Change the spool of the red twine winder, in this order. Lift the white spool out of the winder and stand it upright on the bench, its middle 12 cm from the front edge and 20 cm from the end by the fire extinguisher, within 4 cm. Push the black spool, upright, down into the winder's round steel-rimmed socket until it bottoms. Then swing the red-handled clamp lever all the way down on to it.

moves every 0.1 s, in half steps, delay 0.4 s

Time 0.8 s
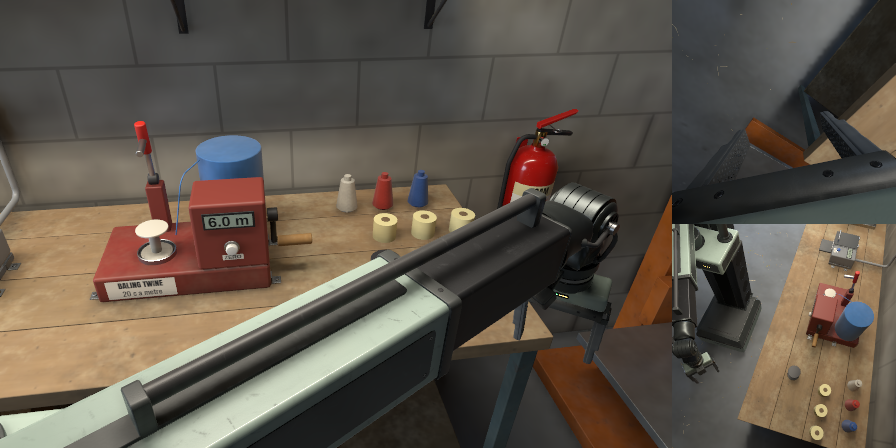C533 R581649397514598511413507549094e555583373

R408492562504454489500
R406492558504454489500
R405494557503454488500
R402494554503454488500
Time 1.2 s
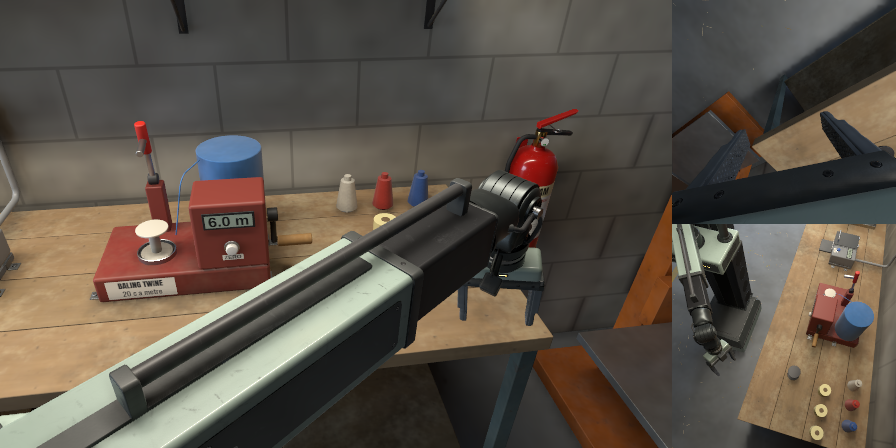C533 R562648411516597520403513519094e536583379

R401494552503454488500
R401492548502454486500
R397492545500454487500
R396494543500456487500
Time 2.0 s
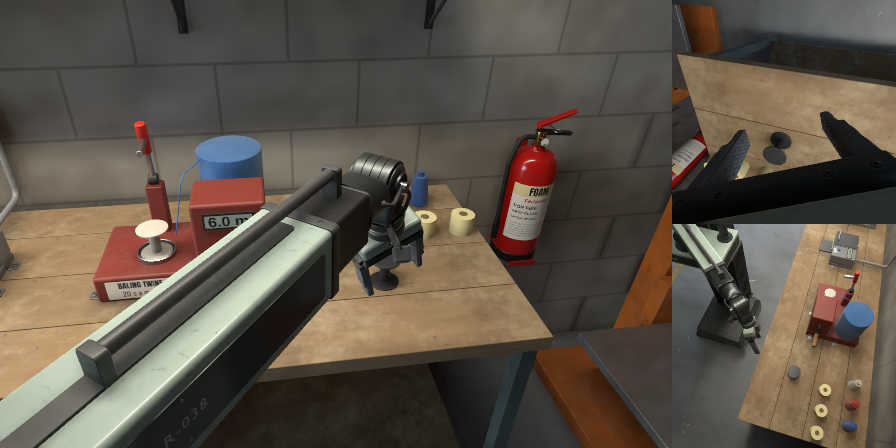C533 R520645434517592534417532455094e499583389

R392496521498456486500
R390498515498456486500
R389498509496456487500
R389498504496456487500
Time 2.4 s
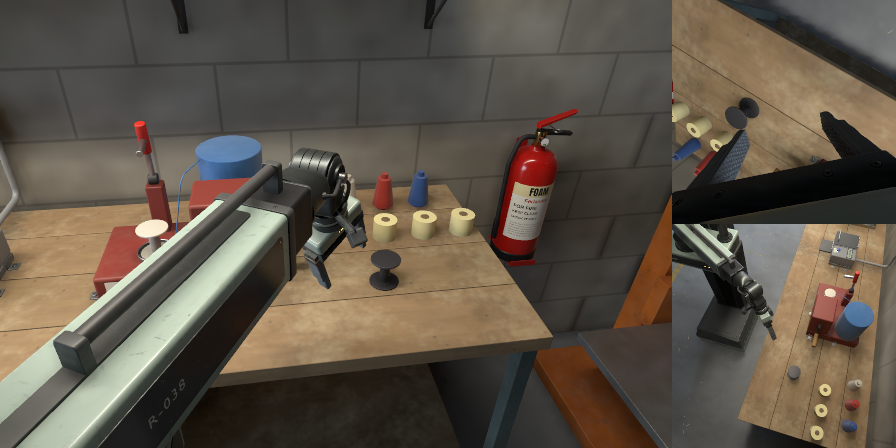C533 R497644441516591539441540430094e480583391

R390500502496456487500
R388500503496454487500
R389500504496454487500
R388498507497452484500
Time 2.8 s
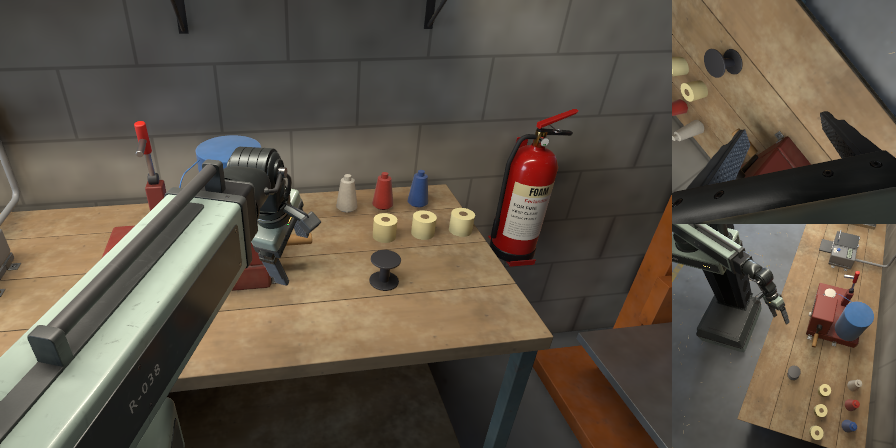C533 R473644444513590541472543414094e462583392

R388498512496452482500
R389498518498450481500
R393498522498448481500
R394498529499446479500
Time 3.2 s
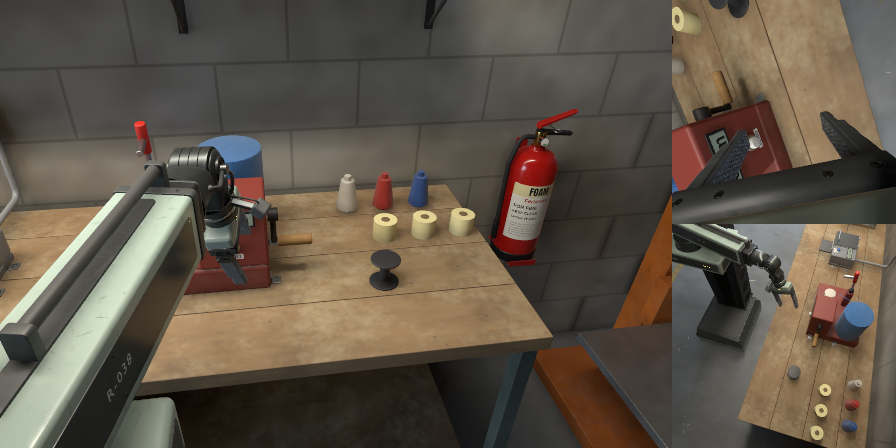C533 R449644444510590543507542410094e444583391

R396498537500444476500
R398496547500442473500
R404494555501440471500
R412492562503442470500
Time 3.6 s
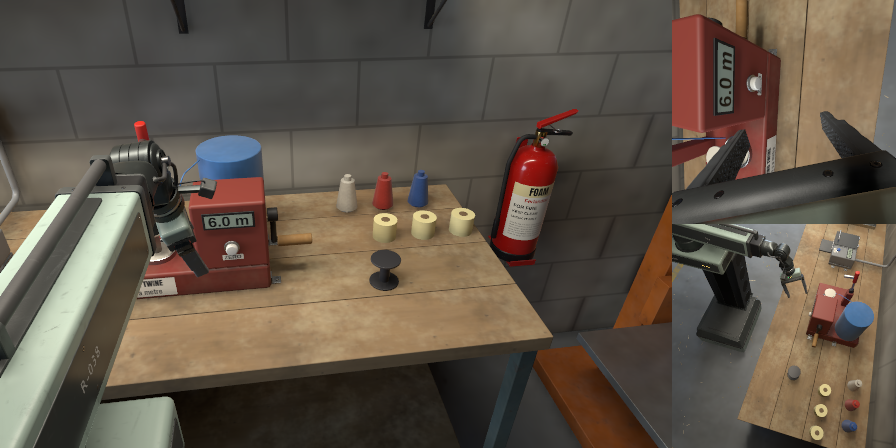C533 R426643448507590544547536419094e426583394

R422490568503444470500
R439490567504450471500
R453492560504458476500
R469492546503468483500
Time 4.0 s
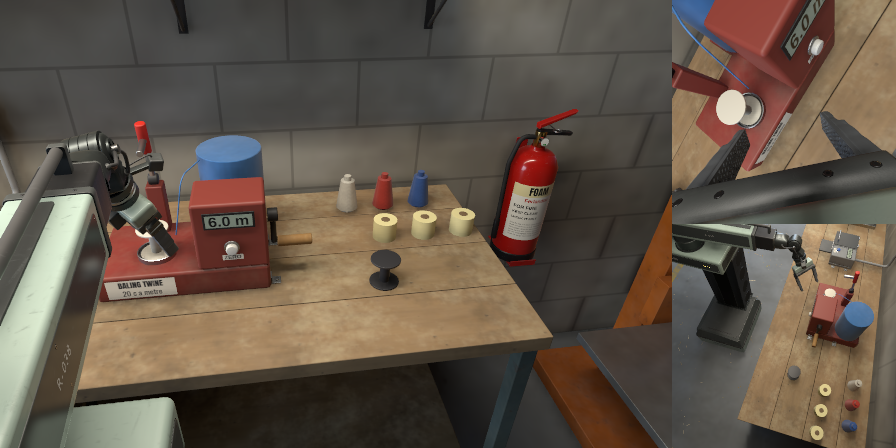C533 R405642459507588547583522448094e409583402

R481494534503478488500
R490496520501488493500
hold
hold
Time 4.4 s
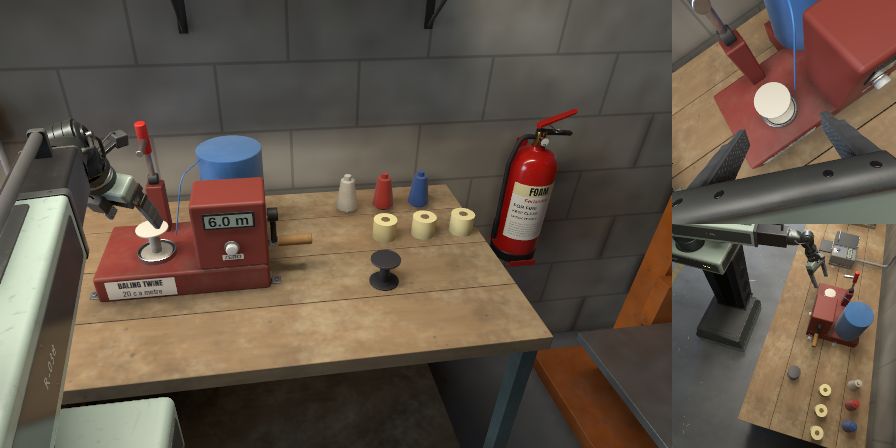C533 R392641472507586551598504480094e396583414

R502498499
hold
R500500500
R500510500e500510500
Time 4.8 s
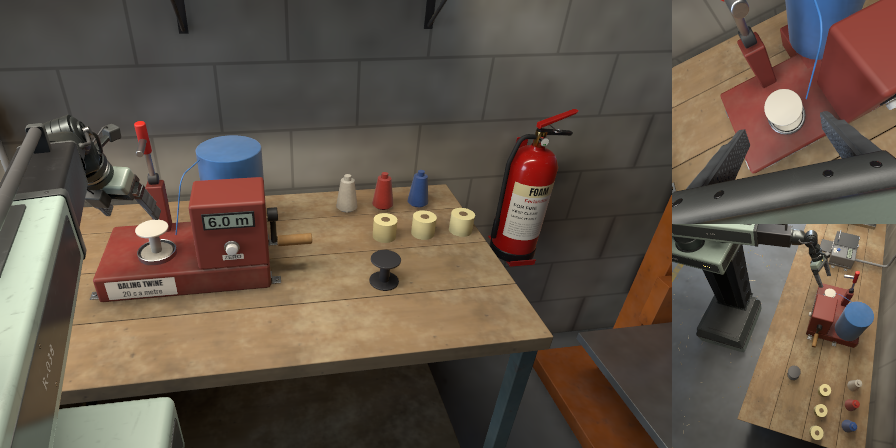C533 R390640476507585552599500488094e394583418

R500526500e502526499
R500542500e501538502
R500552500e501544506
R500556500e502546508
R500554500e501544506
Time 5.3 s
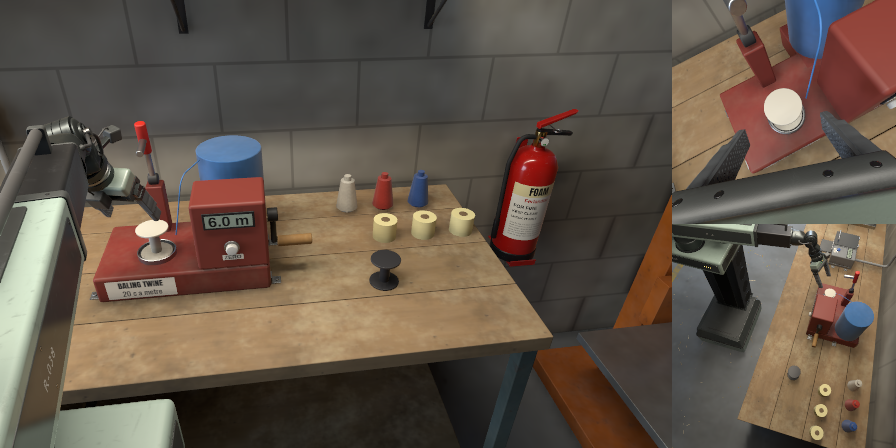C533 R390642476507585552599500487094e394584418

R500552500e501544502
R500548500e501544497
R500536500e500542491
R500518500e501524493
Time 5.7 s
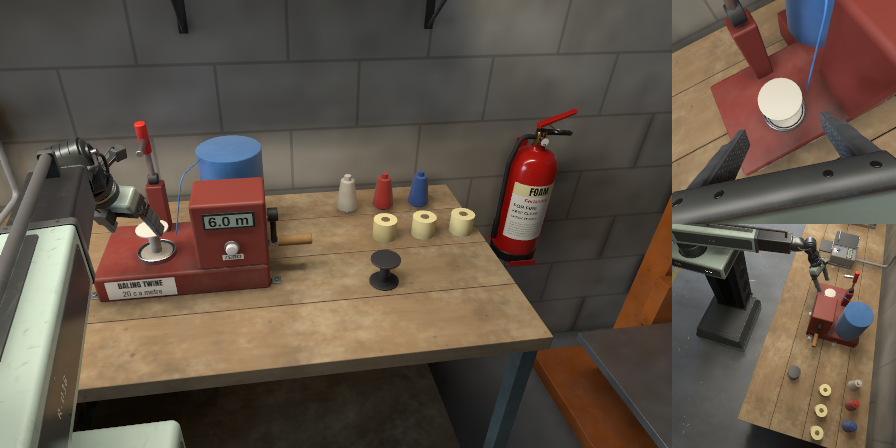C533 R390652476506586551599500488094e394593418

Re500506496
R502498499
hold
hold
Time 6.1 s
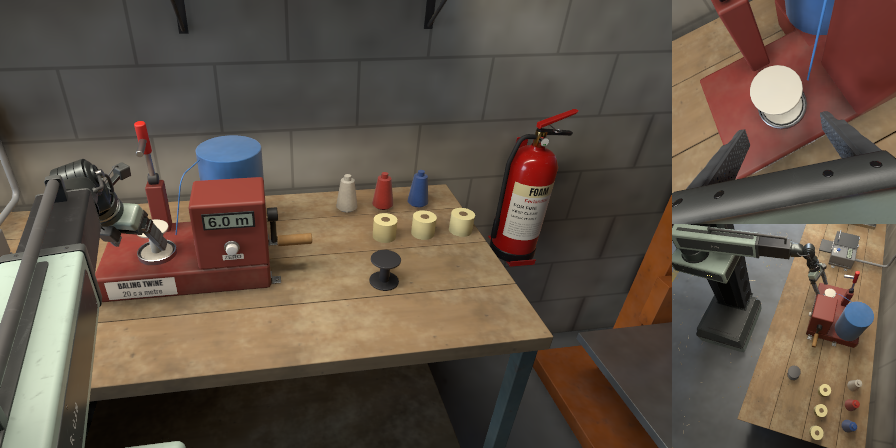C533 R390661476507585552599500487094e394603418

R501500515502506499500
R502500532500516500500
R502504541496524502500
R505506542495528503500
R507510539493530503500
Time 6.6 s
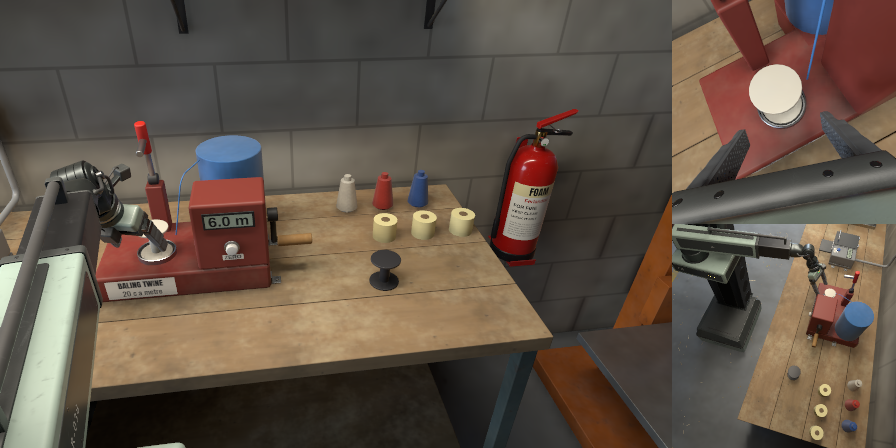C533 R390660476507585552599500487094e394603418

R510510535492532502500
R511508528494528501500
R508506521496522502500
R506504513496516502500
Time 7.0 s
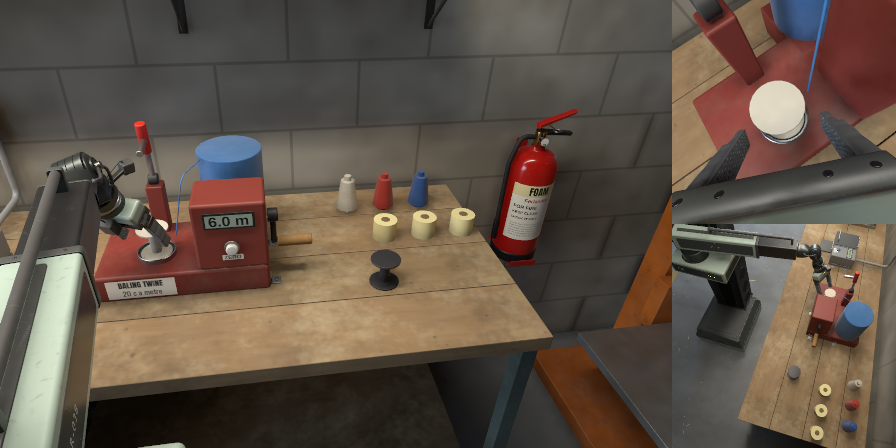C533 R391661483514586549596500472094e390603428

R504502509498510501500
R503500505498506501500
hold
hold
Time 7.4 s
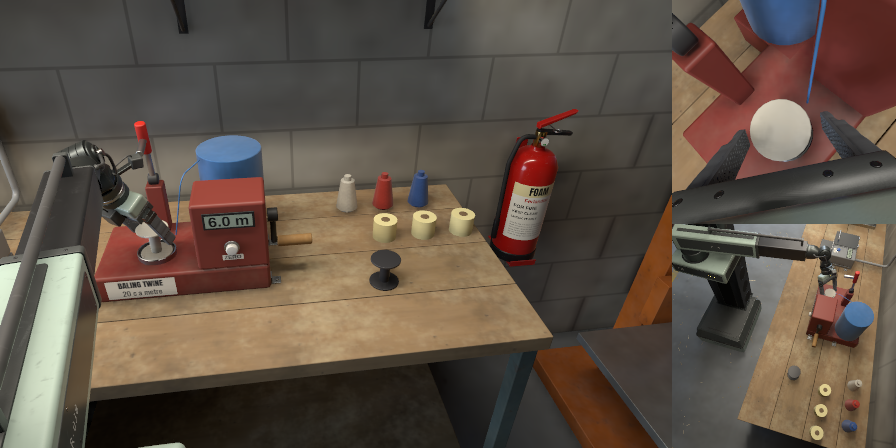C533 R393663490522589541588500453094e386604439

R499498498500498500460
R499498498500498500460
R500500500500500500460
hold
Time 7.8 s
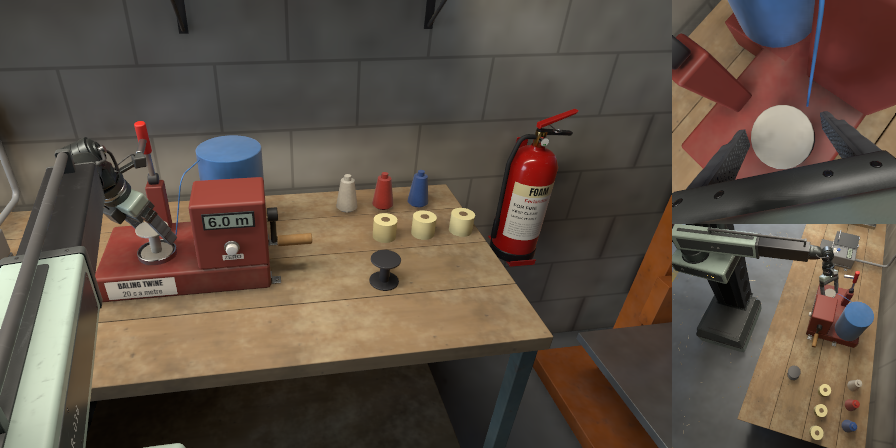C533 R394664491524589538586500448094e386604442

R500500500500500500460
R500498500500500500490
R500498500500500500490
R500500500501500502490
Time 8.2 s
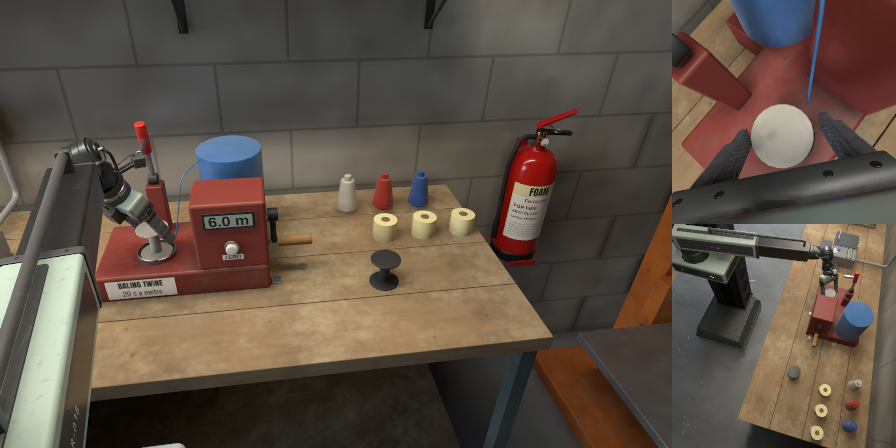C533 R393664491523589539586500449073e386604442

hold
hold
hold
hold
hold
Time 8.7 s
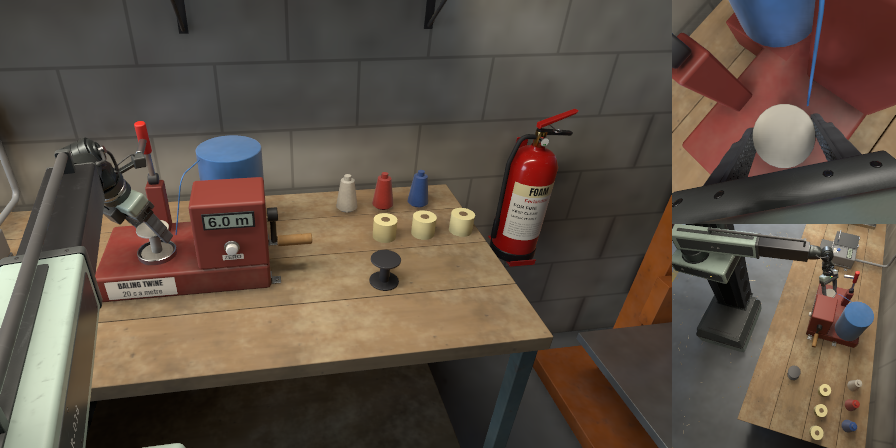C533 R393664491523589539586500449070e386604442

R500494500
R500482500e499482503
R500470500e499470503
R500466500e499466503
R500476500e499476503
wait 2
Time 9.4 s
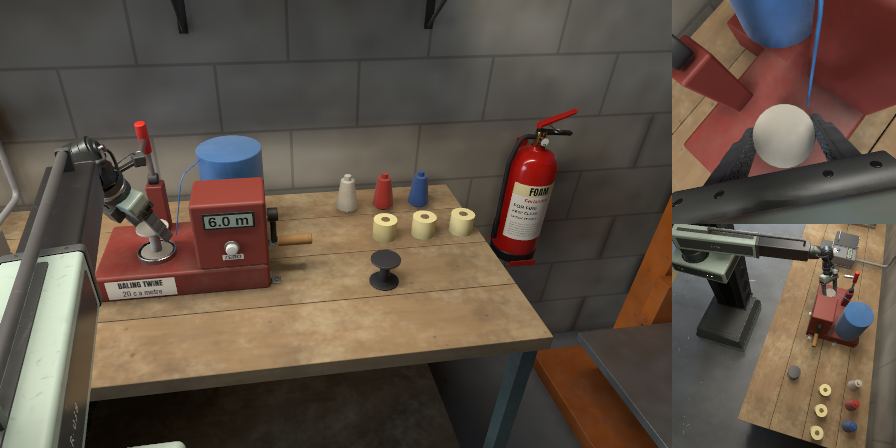C533 R393662491523589539586500449070e386602442

hold
hold
R509500478498500501500
R519500456498498501500
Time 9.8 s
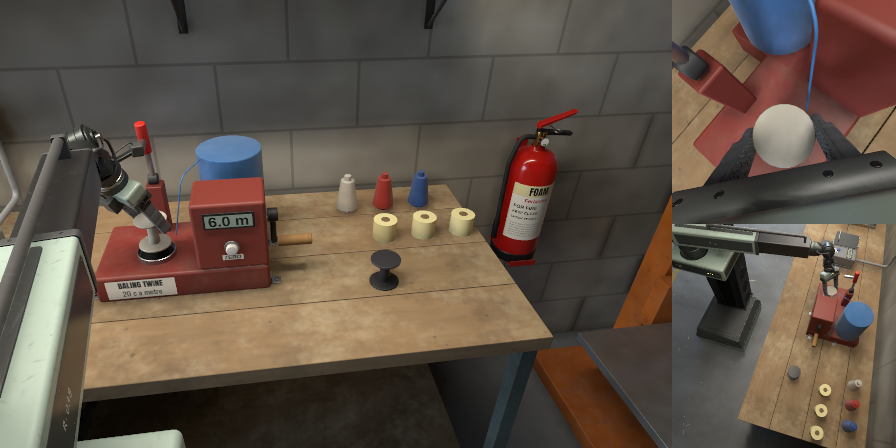C533 R393657491523589539586500449070e386597442

R531502436498498501500
R540504426496498500500
R551504418494498501500
R562502417495498503500
R575504424496498502500
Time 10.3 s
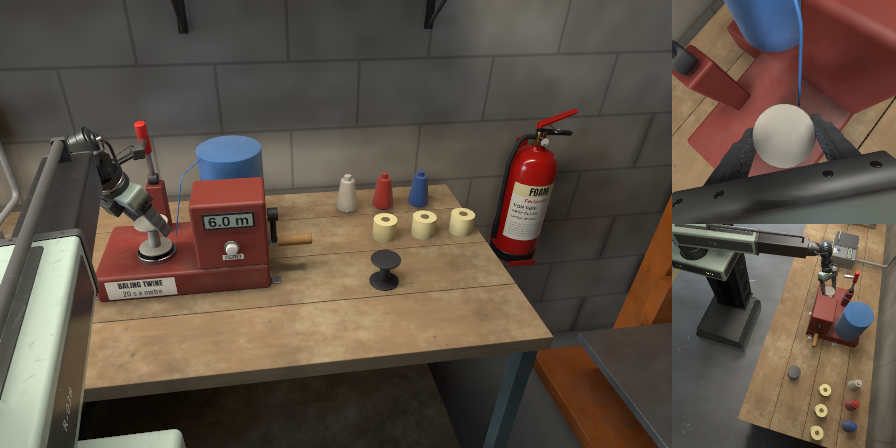C533 R395657487522590539586500449070e388597437

R583504433496498502500
R593504449
R600502463497500499500
R603502479
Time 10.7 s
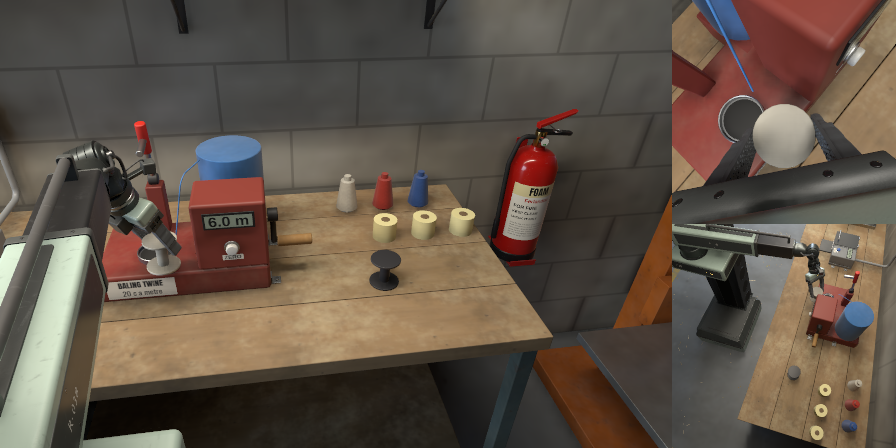C533 R406658470520591537587500451070e399597422

R607500491
R608498499
R607498506
R605498507
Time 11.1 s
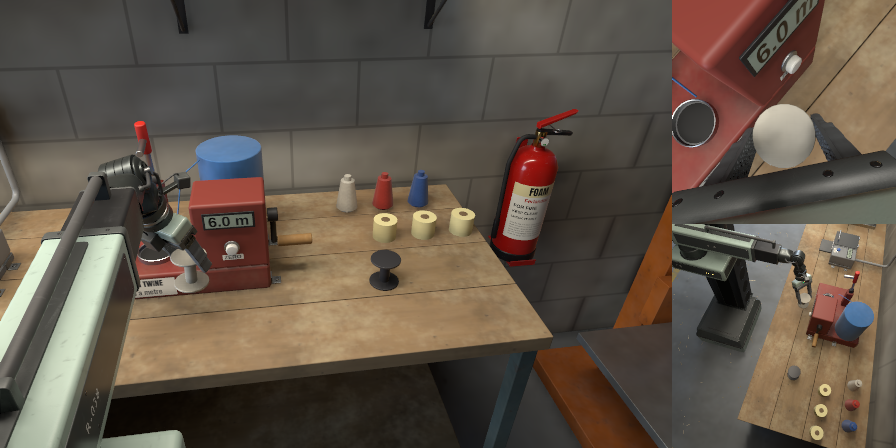C533 R425659458519592536588500452070e417597410

R606498509
R608498508
R608498508
R608496508501502497500
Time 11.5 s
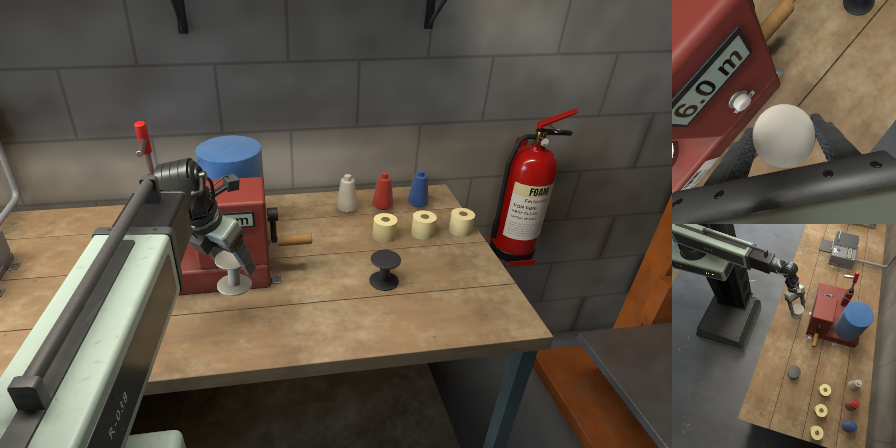C533 R448659458519592535588500452070e436597409

R606496509
R606496509
R606496509502502499500
R606498509
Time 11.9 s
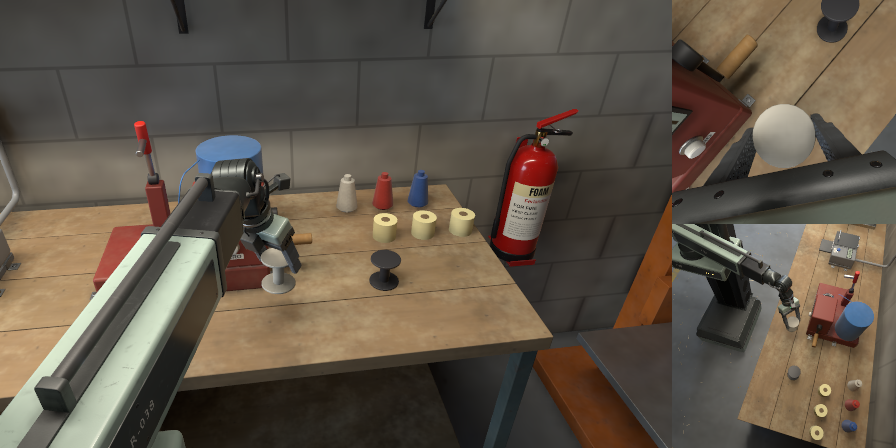C533 R471659459519592535588500452070e455597411

R606498509501500497500
R607498511501500497500
R606496509
R608496508504502498500
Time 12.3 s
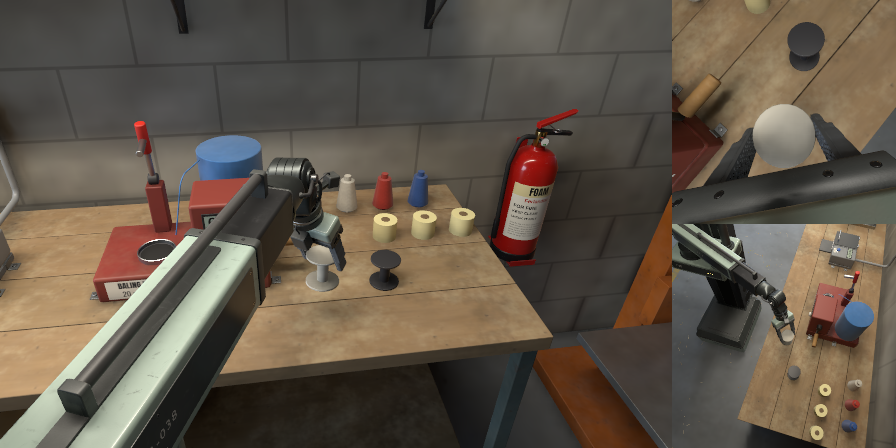C533 R494658461520591536587500451070e474597413

R606498509
R606498509
R604498510501500497500
R604496510
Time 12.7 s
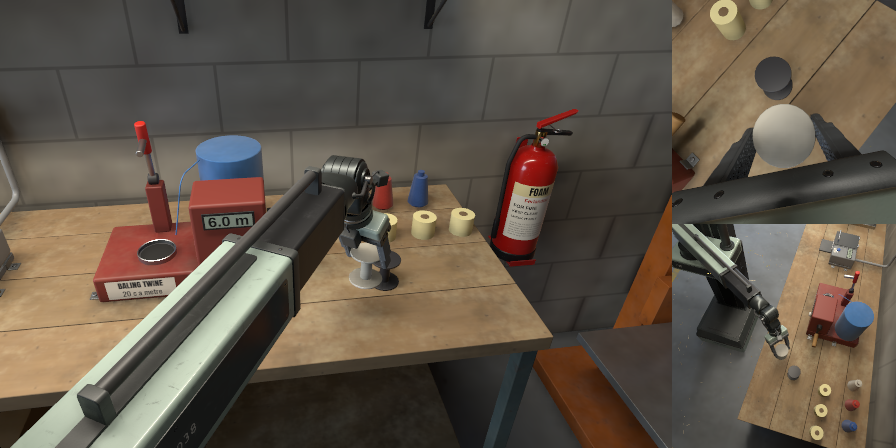C533 R517658463520591537587500451070e494597416

R597496509
R583496507502500499500
R565498506
R546498504
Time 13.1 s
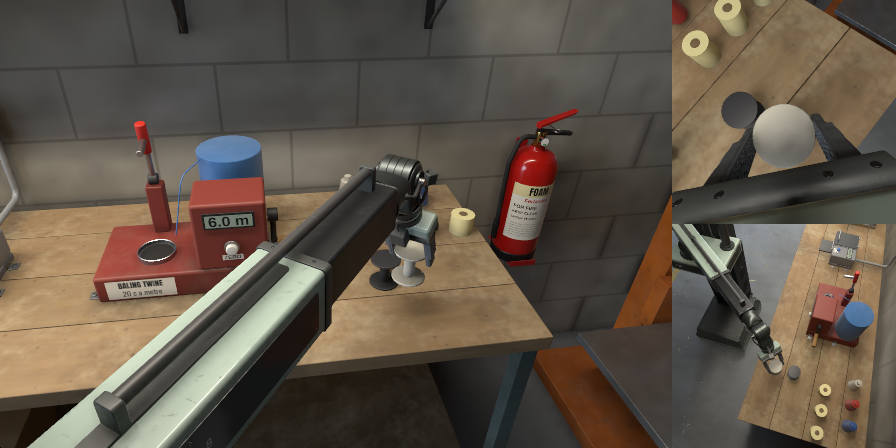C533 R540658465521590538587500451070e514597418

R532498502501502497500
R516498501
hold
hold
